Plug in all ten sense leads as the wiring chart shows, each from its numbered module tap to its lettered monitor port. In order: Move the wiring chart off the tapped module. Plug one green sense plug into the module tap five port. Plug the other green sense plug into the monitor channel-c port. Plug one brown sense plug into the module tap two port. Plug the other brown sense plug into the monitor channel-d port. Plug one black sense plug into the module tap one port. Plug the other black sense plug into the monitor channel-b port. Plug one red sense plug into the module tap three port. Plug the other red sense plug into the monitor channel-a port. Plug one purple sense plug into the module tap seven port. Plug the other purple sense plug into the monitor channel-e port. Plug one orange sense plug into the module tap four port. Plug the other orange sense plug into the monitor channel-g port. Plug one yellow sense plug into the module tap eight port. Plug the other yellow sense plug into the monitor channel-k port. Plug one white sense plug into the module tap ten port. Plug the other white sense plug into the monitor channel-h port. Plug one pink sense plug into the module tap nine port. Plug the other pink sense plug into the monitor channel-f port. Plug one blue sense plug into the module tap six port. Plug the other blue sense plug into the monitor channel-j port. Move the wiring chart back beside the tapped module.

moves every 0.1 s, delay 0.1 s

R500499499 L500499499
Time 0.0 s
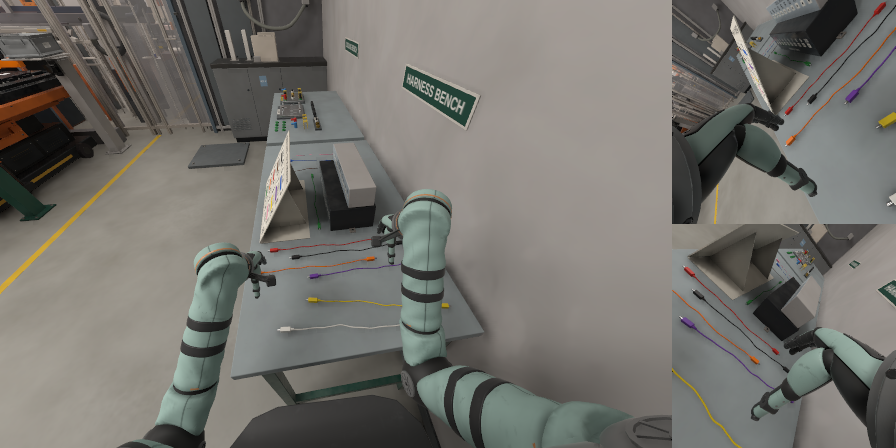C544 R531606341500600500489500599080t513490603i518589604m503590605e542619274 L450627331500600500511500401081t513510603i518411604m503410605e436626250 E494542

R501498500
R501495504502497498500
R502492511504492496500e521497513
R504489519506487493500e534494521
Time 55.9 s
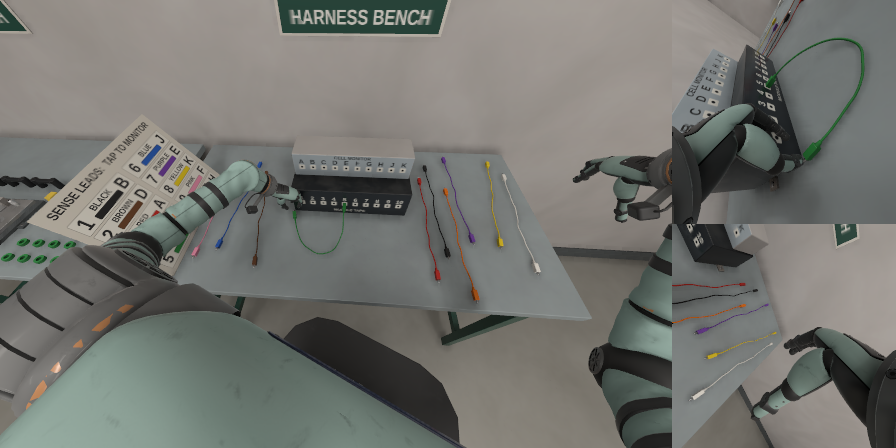C555 R622580321540592504490500600080t513490603i518589604m503590605e603594250 L461645369497598520402500481015t513480605i513442606m505463562e401596297 E526553

L500501499
hold
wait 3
L501498499
L502497499
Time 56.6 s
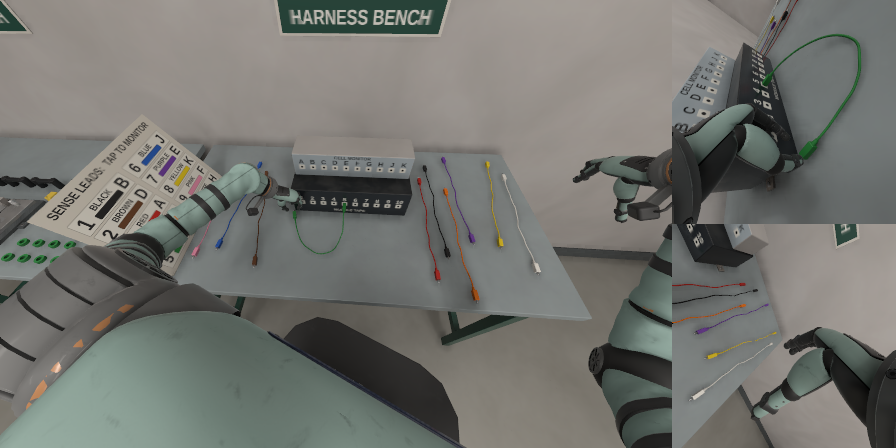C555 R622580321540592504490500600080t513490603i518589604m503590605e603594250 L461646369496598520402500481015t513480605i513442606m505463562e401596297 E526553

hold
hold
hold
L500508498500498500500
L501518498
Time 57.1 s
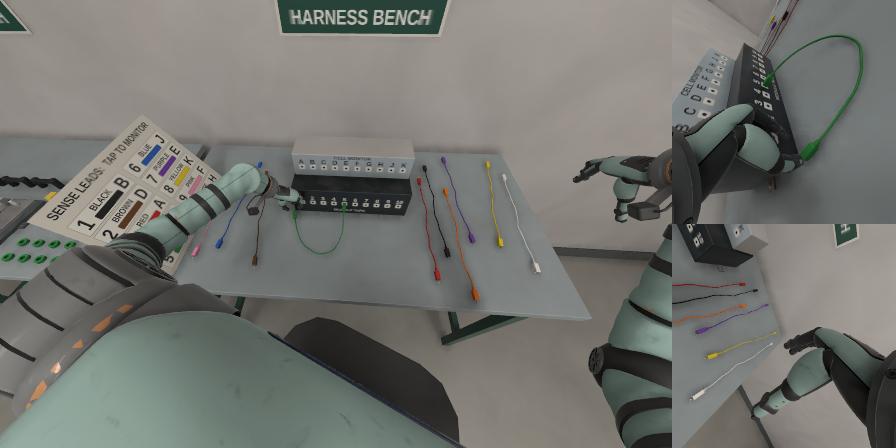C555 R622580321540592504490500600080t513490603i518589604m503590605e603594250 L462646369496598520402500481015t513480605i513442606m505463562e402597297 E526553

L501517498500498500500
L500512499500499500500
L500507499
L501502499
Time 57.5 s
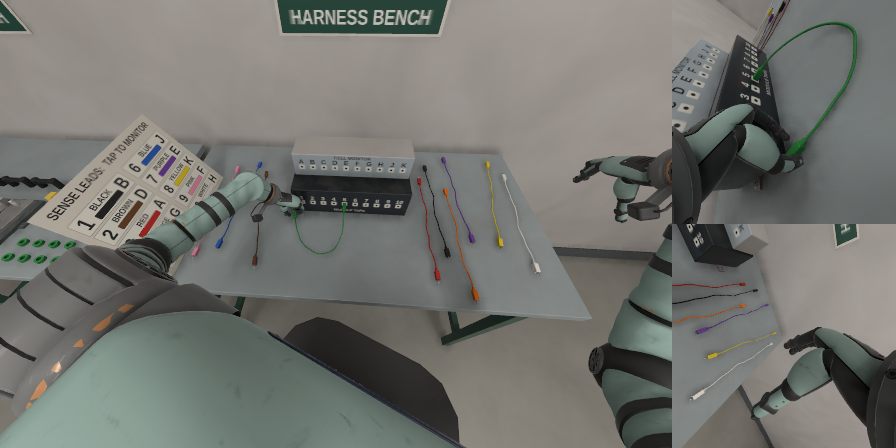C555 R622580321540592504490500600080t513490603i518589604m503590605e603594250 L462654369496598519402500479015t513480605i513442606m505463562e404600296 E526553

hold
hold
L498499498t500497500i500504500
L497500499t499495500i500506500
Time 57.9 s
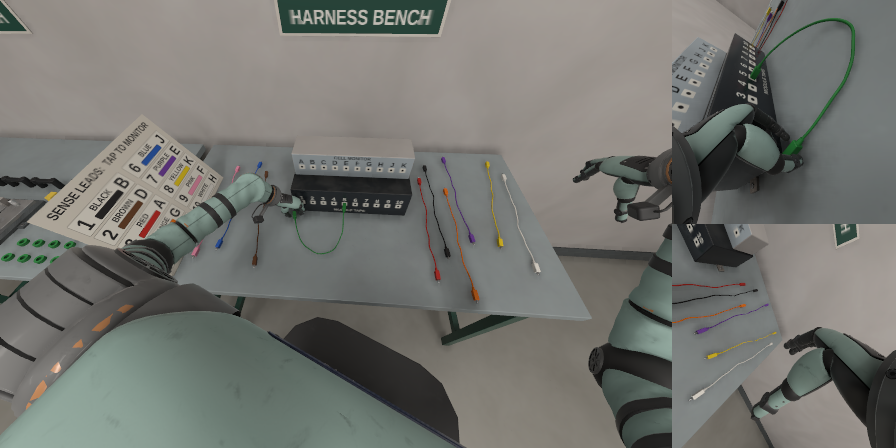C555 R622580321540592504490500600080t513490603i518589604m503590605e603594250 L461654369496598519402500479015t513480605i513442606m505463562e404600296 E526553

Li500506500
Lt500495500i501507500
Lt500496500i501507500
Lt500496500i501507500
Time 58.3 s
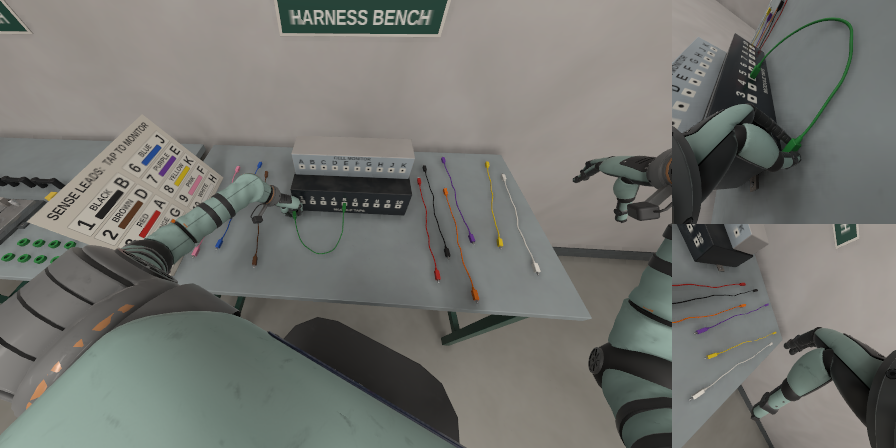C555 R622580321540592504490499600080t513490603i518589604m503590605e603594250 L461654369496598519402500479006t513474605i513448606m505463562e404600296 E526553

Lt500496500i501508499
L499499497i501507499
L499493490t500496499i501507498
L499485483t501491497i502510496m500500497
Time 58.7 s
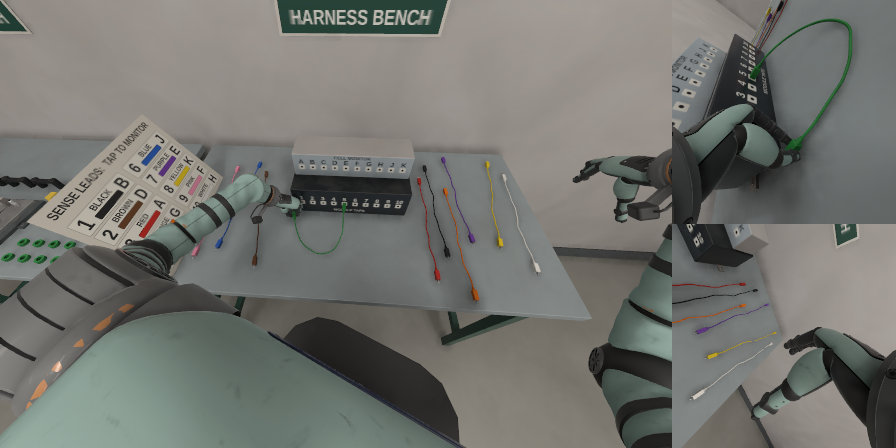C555 R622580321540592504490500600080t513490603i518589604m503590605e603594250 L461653367496598519402500479003t513473605i513452606m505463562e402599295 E526553

L499479484t501491497i501509497
L499478489t501490497i501508497
L500486494t501492497m500500497
Lt501493498
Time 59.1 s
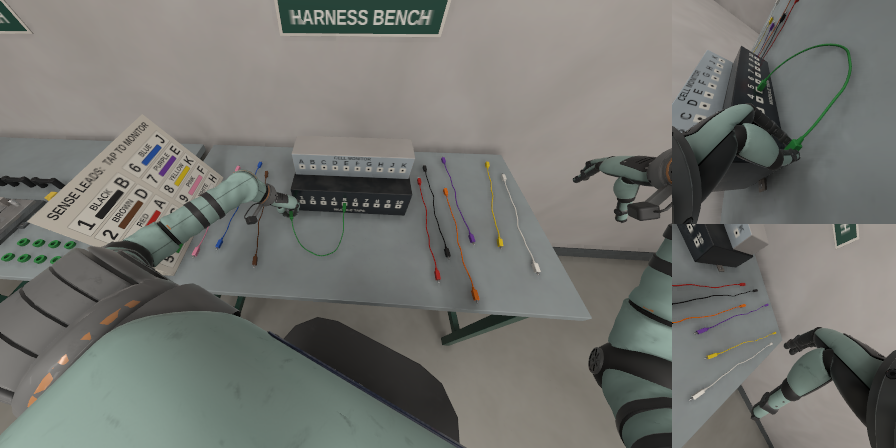C555 R622580321540592504490499600080t513490603i518589604m503590605e603594250 L461646363496598520402500479002t513473604i513453606m505463558e397595293 E526553

Lt501496499i501505498m500500497
hold
L500495499t501494498
L500482499500502500500t500493498i501506498
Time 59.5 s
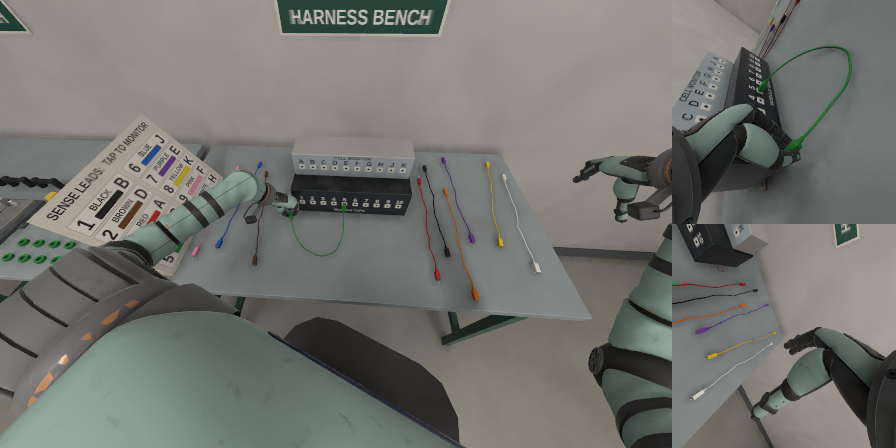C555 R622580321540592504490500600080t513490603i518589604m503590605e603594250 L461645363496598519402500479003t513473605i514453606m506463556e397595293 E526553

L501466499500503500500e494486509
L502450500499505500500i501507498m500500499e491477513
L504439502499506500500t501492498i501508498e491468519
L513439507499507500500t501491498i501510497m500499498e501469527
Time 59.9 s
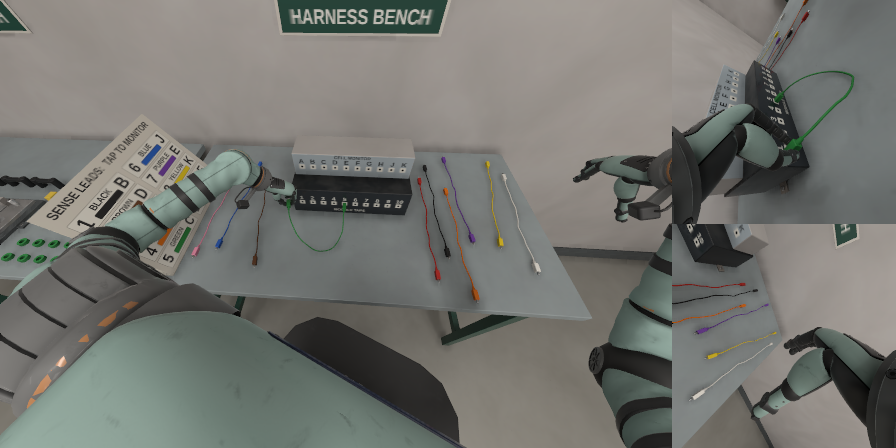C555 R622580321540592504490499600080t513490603i518589604m503590605e603594250 L462625363497598519401500486002t513473604i513452606m506463556e393585298 E526553

L526447514499508500500t502489497i502511496
L541465523499508500500t501488496i502513495m500499498
L550485529500507500500t501489497i502511496
L547500527500506499500t501488496i502512495
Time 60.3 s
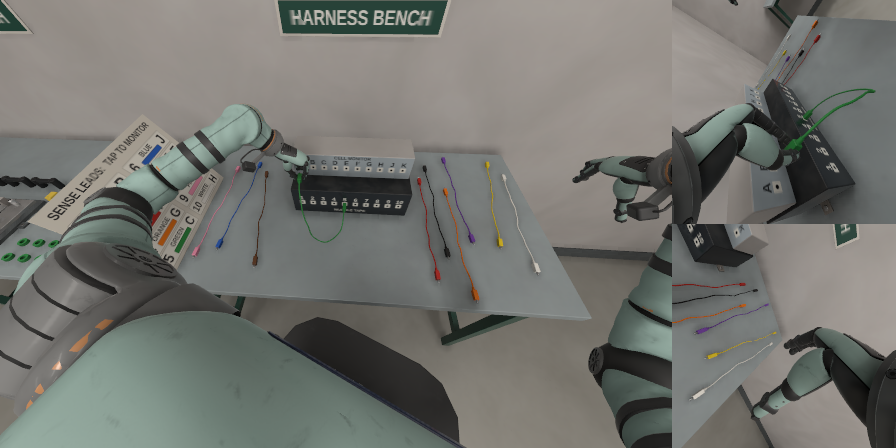C555 R622580321540592504491500600080t513490603i518589604m503590605e603594250 L478611373499598518400499497002t513472604i513453606m506462553e406579316 E526553

L536510520500505499500t502487496i503513495
L520514513501503500500t502486495
L507515508
L501513507501500499500i501514494
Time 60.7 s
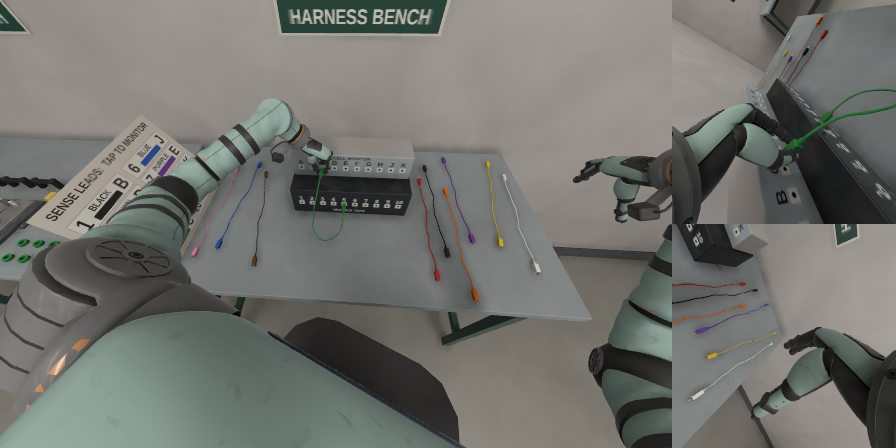C555 R622580320540592504490499600080t513490603i518589604m503590605e602594249 L488617380500598517400499503002t513472604i516453606m506462553e418583321 E526553

L500511508i500514494
L500506506t502491497i499510496
L501502502t503490497i499511496
Lt503494498i500507497
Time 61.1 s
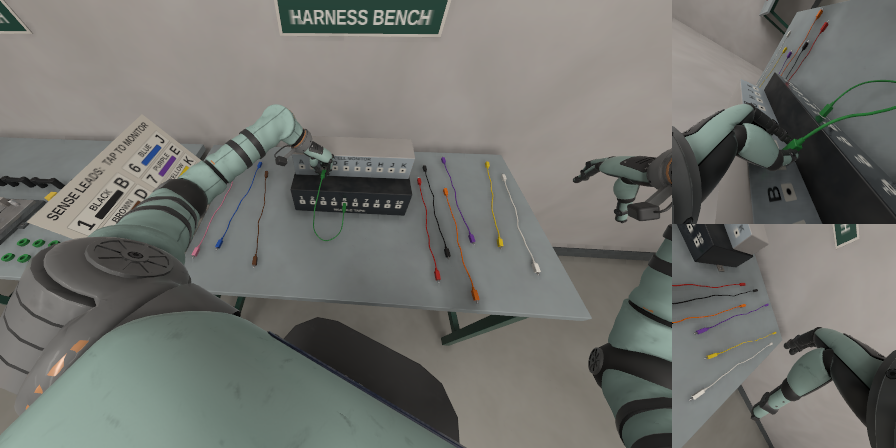C555 R622580321540592504490500600080t513490603i518589604m503590605e603594250 L488620383501598518400500503002t513472604i514453606m506462553e421584322 E526553

Li500506498
Lm500501501
Lt501493498
hold
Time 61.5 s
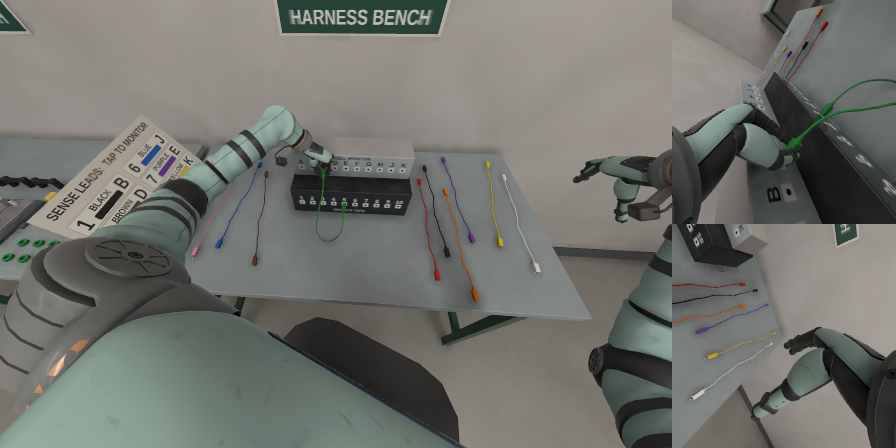C555 R622580321540592504490499600080t513490603i518589604m503590605e603594250 L488620383501598518400500502002t514472604i513452606m506463554e421584322 E526553

hold
hold
L499498500500504500500
L498497501500506500500t500494499i501507498m500500501
L499497501500504500500
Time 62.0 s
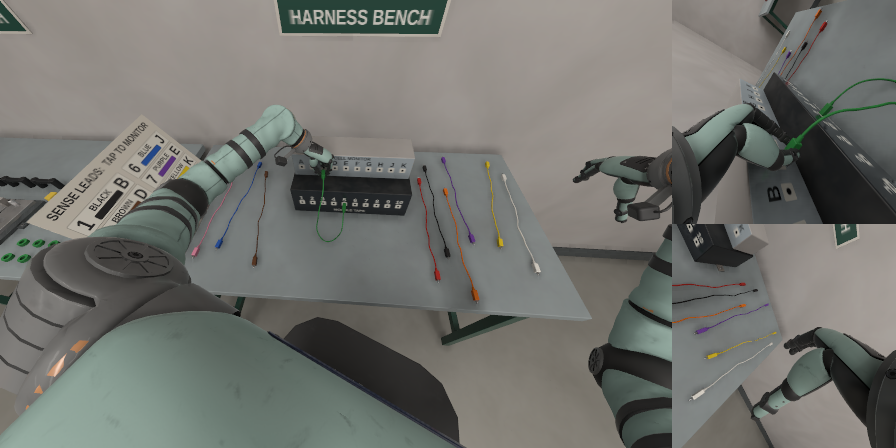C555 R622580321540592504490500600080t513490603i518589604m503590605e603594250 L488620384501598518400500506002t514472604i513452606m506463554e421584322 E526553

L499498502
L500498504
L500498505
hold
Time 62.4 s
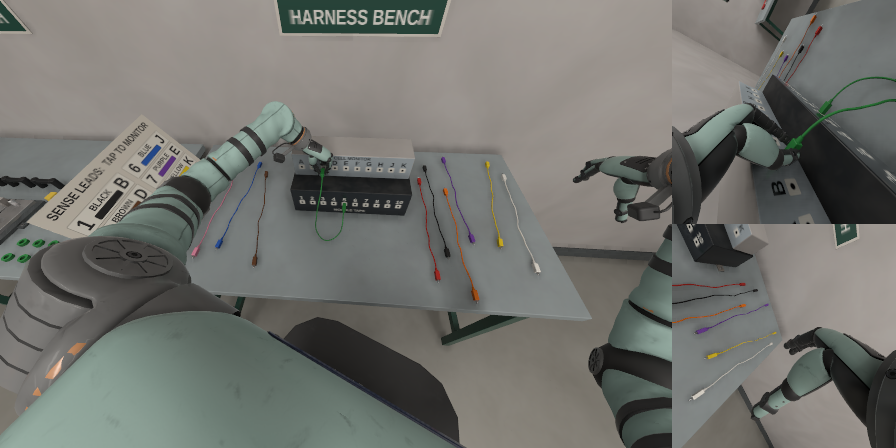C555 R622580321540592504490499600080t513490603i518589604m503590605e603594250 L488620386502598517400500509002t514472604i513452606m506463555e423583323 E526553

Lt499492498i501509497
Lt499491497i502510496m500500499
Lt499490497i502512496
L500499501t500486495i503515494
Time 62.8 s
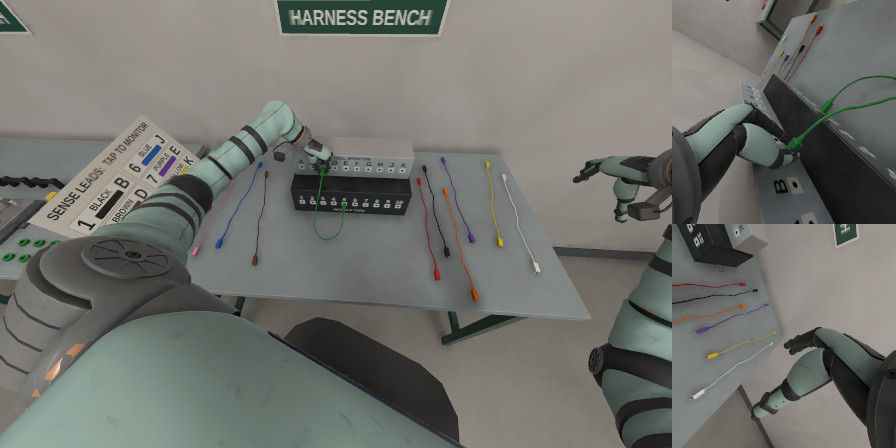C555 R622580321540592504490499600080t513490603i518589604m503590605e602594250 L488620386502598517400500509002t514472604i514452606m506463555e423583324 E526553

L500499502t501476489i505524488
L500499504t502469484i506531482
L500499505t502469484i506531481m500499499
L499499506i507532481
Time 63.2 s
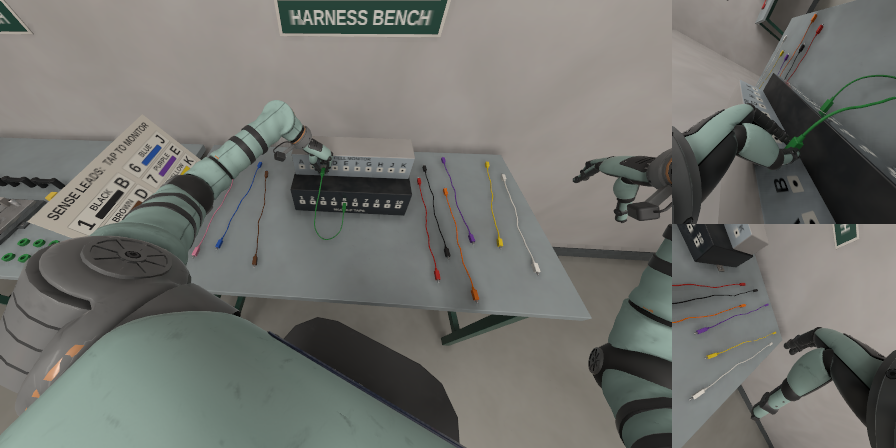C555 R622580321540592504490499600080t513490603i518589604m503590605e603594250 L488620388502598517400500509000t515470604i514453606m506463554e424583325 E526553

L498500507
L498500507
L497500507
L497501506
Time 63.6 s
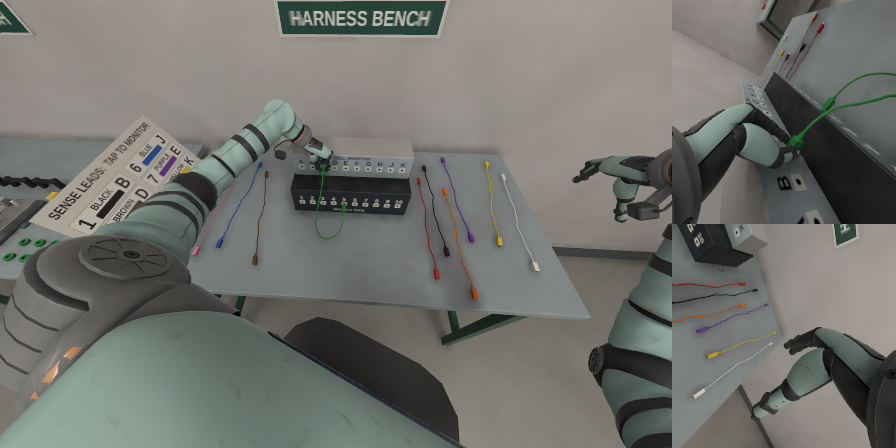C555 R622580321540592504490499600080t513490603i518589604m503590605e602594251 L488620389502598517400500509000t516470604i514452606m506462553e426583326 E526553

L497500505
L498499505t499471485i507533480
hold
L499500505
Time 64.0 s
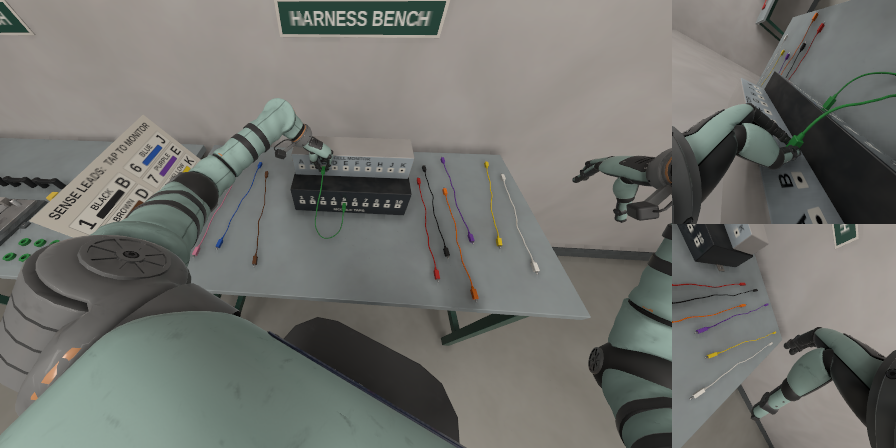C555 R622580321540592505490499600080t513490603i518589604m503590605e602594251 L488620390502598517400500509000t516470604i514452606m506462553e426583326 E526553

hold
L498500505t501471485
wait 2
L499499502t500484494i503518492
L500498498500500500500t499500500i500500501
Lt500501500i500499500
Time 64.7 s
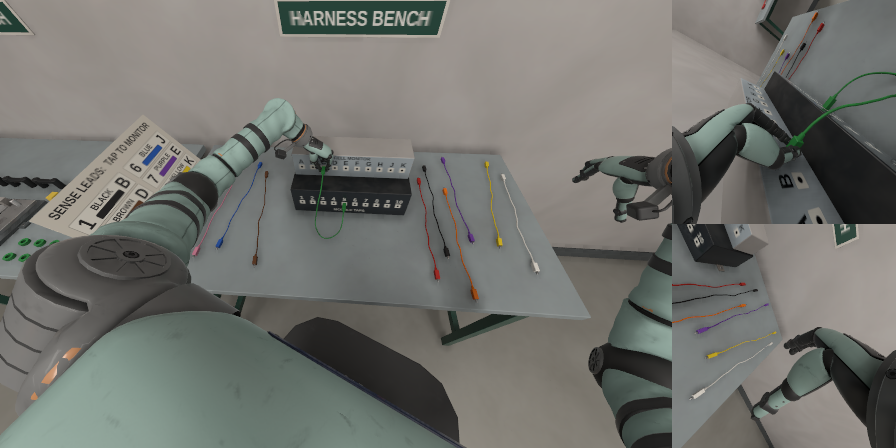C555 R622580321540592504490499600080t513490603i518589604m503590605e603594250 L488620389502599517400500509002t516471604i513452606m506462553e426583326 E526553

L500498499t500501500i500498500
Lt500501500i500499499
L500496498t499502500i500497499
L499486496t498508500i500488498m500502503
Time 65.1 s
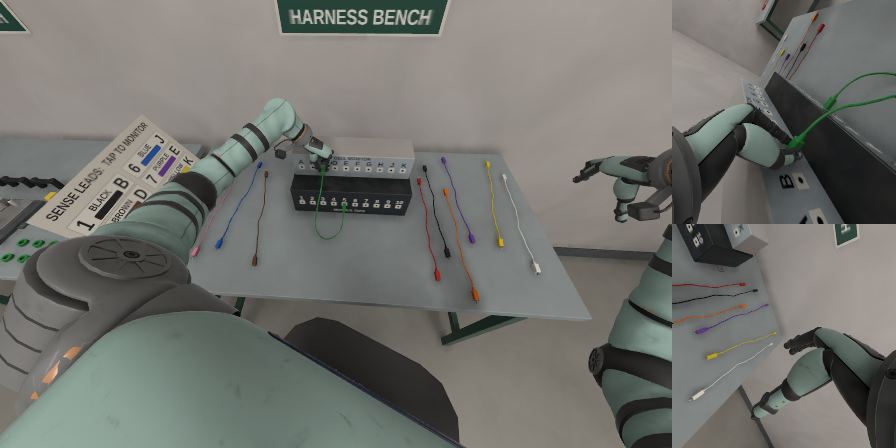C555 R622580321540592504490499600080t513490603i518589604m503590605e602594250 L488619388502599517400500509006t516474604i513450607m506462553e425582325 E526553

L499473492t497510499i500485497m500501503
L499462486t497506500i499491499m500501506
L498455480t498501500i499498500m500500505
L498454477m500500505
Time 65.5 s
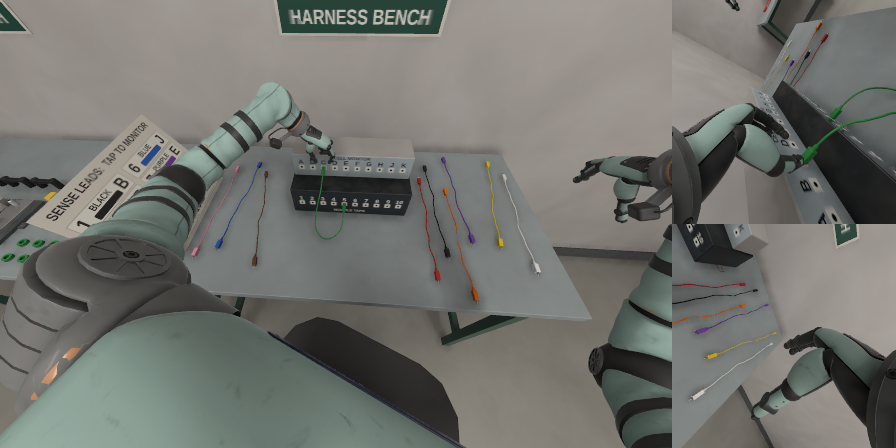C555 R622580321540592504490500600080t513490603i518589604m503590605e603594249 L487604383502598518400500509018t514481604i513439605m506463559e419576325 E526553

L499458476m500500504
L499467480i500501500m500500502
L499477486
L500488492
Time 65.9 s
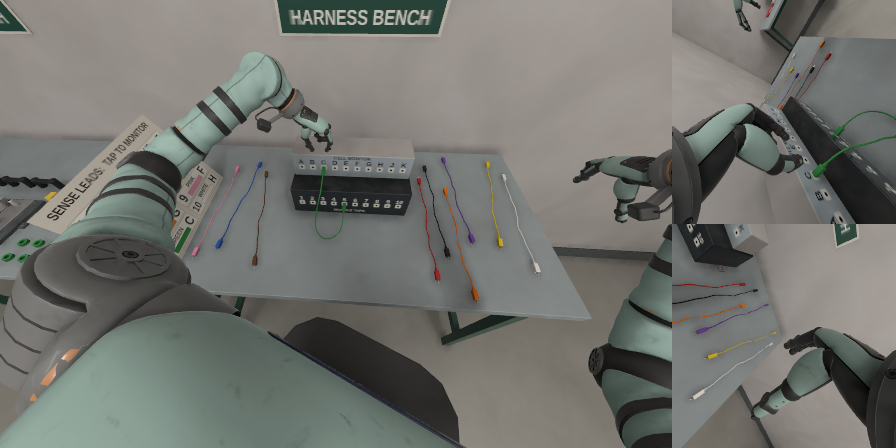C555 R622580321540592504490499600080t513490603i518589604m503590605e603594250 L487590375502598518400500509015t513480604i513441605m506464562e413569325 E526553

L500496497e503502501
hold
hold
hold
